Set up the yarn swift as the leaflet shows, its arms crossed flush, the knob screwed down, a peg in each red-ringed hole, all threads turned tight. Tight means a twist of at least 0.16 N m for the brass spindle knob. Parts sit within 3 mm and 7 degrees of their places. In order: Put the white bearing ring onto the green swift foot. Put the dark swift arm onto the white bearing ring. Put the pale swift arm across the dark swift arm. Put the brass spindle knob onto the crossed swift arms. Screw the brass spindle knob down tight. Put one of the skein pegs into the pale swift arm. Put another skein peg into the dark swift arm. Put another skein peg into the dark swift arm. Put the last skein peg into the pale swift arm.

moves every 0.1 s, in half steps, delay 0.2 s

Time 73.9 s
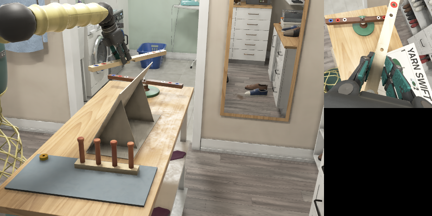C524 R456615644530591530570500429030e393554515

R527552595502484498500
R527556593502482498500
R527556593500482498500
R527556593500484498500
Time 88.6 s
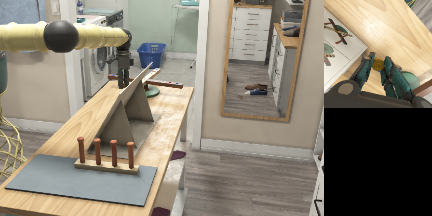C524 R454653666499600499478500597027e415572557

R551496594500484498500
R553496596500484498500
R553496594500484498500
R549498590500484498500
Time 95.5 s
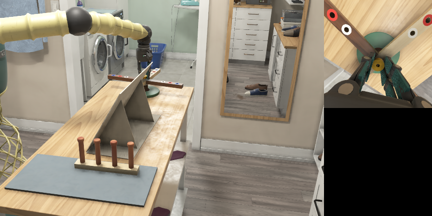C524 R477658714500600500401500487027e415570617

hold
hold
R502512500500500500515
hold
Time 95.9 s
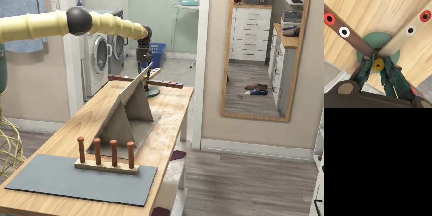C524 R477658714500600500401500489027e415570617

hold
hold
R502502500500498500500
R502504500500470500500
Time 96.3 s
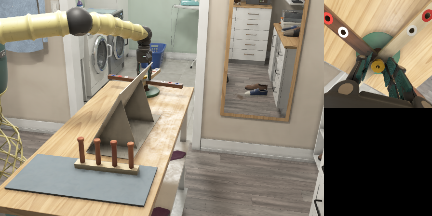C524 R477660714500600500401500489042e415570617

R502504500500428500500
R502504500500406500500
R504502500498400500500
R504502500498400500500
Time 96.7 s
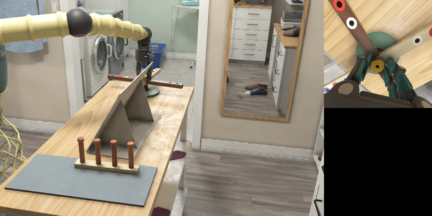C524 R477660714500600500411500454042e416572616

R502504502500400500500
R502506500500400500500
R504504500500400500500
R504502500500400500500
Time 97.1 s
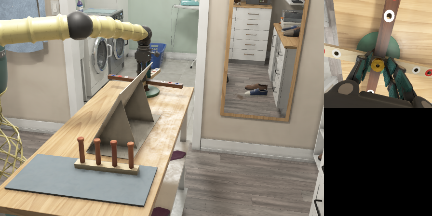C524 R476659714500600500467500406042e416575615

R502502500500400500500
R502504500500400500500
R502506500500400500500
R502504502500400500500
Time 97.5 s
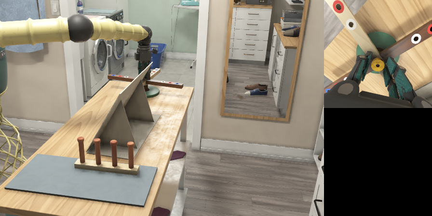C524 R477659714500600500550500414042e417578614

R502502502500398500500
R504502500500398500500
R504504500500400498500
R502504500500400500500
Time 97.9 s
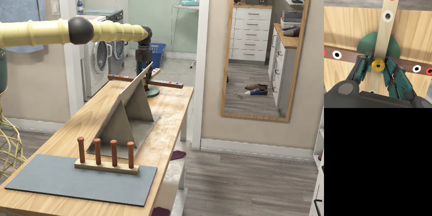C524 R477659714500600500596500473042e417580614

R502504500500400500500
R502504502500400500500
R502504502498400500500
R502502500498400500500
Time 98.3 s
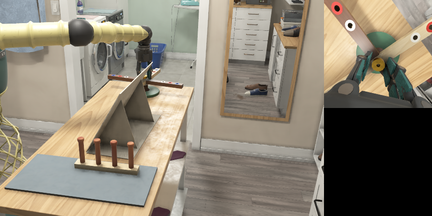C524 R477659714500600500592500539042e417581613

R502502500500400500500
R502504500500400500500
R504504500500398500500
R504504502500400500500
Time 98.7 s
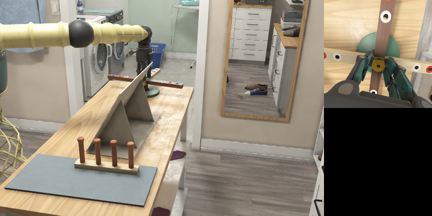C524 R476659714500600500531500595042e417583613

R502502502500400500500
R502502500500400500500
R502504498500420500500
R502506500500458500500
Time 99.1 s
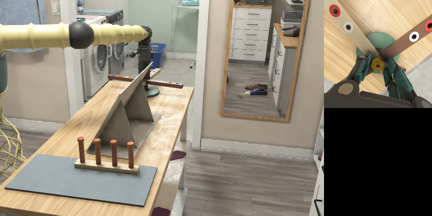C524 R477658714500600500465500594042e417584613

hold
hold
hold
R504502500500502500460
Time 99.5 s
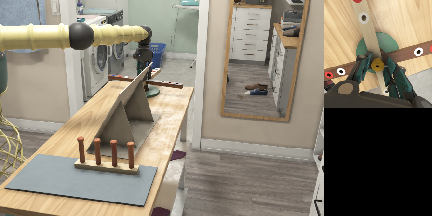C524 R477659714500600500440500580042e417584612

R504504500500500500460
R502504500500500500463
hold
R502504500500520500500
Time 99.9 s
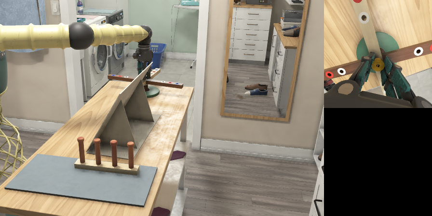C524 R477658714500600500440500580027e417584612

R502504500500560500500
R502504500500590500500
R502504500500600502500
R502504500500602502500
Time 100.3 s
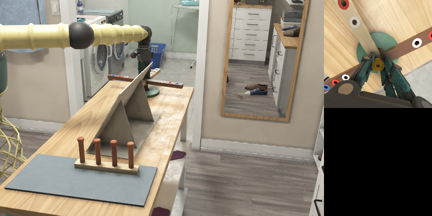C524 R477658714501600500476500597027e417583613

R502504500500602500500
R502504500500602500500
R502506498500602502500
R502506498502602500500
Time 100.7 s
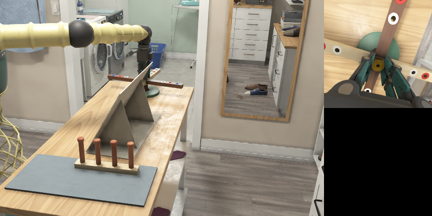C524 R477659714500600500542500591027e417582613

R502506498500602500500
R502506498500602502500
R502506500500600502500
R502506498500600500500
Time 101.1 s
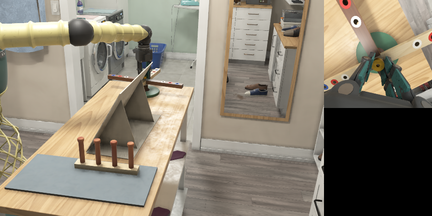C524 R477659714500600500597500526027e417581614

R502506498500602500500
R502506498500602502500
R502506498500602502500
R502506498500602502500
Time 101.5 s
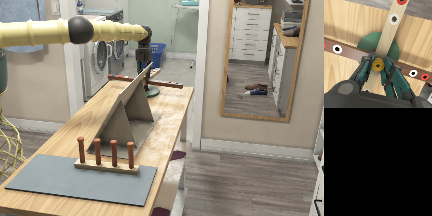C524 R477659714500600500587500451027e417579614

R502506498502602502500
R502506498502602500500
R502506498500602502500
R502506498500600502500
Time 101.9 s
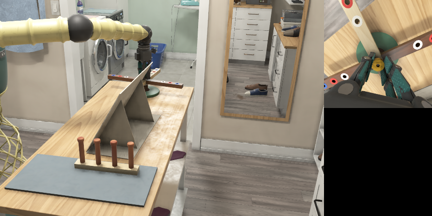C524 R477659714501600500528500404027e417576614

R502506500500602500500
R502506500500602500500
R502506498502602500500
R502506498502602500500
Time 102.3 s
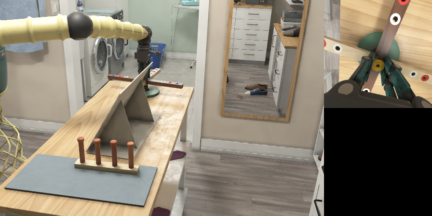C524 R477659714500600500462500408027e416575615

R502506500502602502500
R502506500500602502500
R502506500500590500500
R502506500500554500500
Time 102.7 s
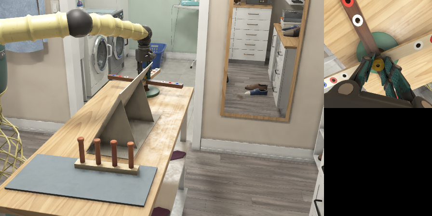C524 R477659714500600500408500461027e416572616

hold
hold
R502506500500500500515
hold
